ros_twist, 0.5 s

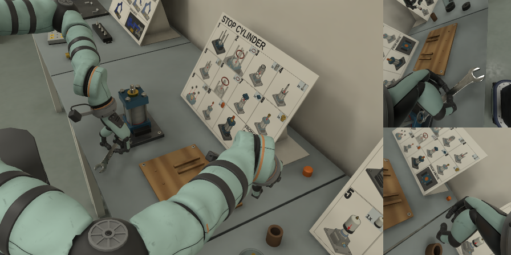R 584 -344 108, 0 0 -100, 94 34 0, 6, tips 15 26 91, 15 53 92, 6 36 62. L 358 -5 39, -30 15 -94, -75 58 33, 3, tips 14 -27 91, 16 -47 91, 5 -38 53. Camera 221 -711 687, 36 68 -64, 88 -47 0

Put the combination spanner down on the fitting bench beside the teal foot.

right_twist: {linear: {x: 0.000, y: 0.000, z: 0.000}, angular: {x: 0.00, y: 0.00, z: 0.00}}
right_gripper: {position: 0.006}
right_thumb: {thumb_x: 0.000, thumb_y: 0.000, thumb_z: 0.000}
right_index: {index_x: 0.000, index_y: 0.000, index_z: 0.000}
right_middle: {middle_x: 0.000, middle_y: 0.000, middle_z: 0.000}
left_twist: {linear: {x: -0.013, y: 0.065, z: -0.010}, angular: {x: -0.04, y: -0.05, z: 0.72}}
left_gripper: {position: 0.000}
left_thumb: {thumb_x: 0.001, thumb_y: 0.002, thumb_z: 0.002}
left_index: {index_x: 0.000, index_y: 0.000, index_z: 0.000}
left_middle: {middle_x: 0.000, middle_y: 0.000, middle_z: 0.000}
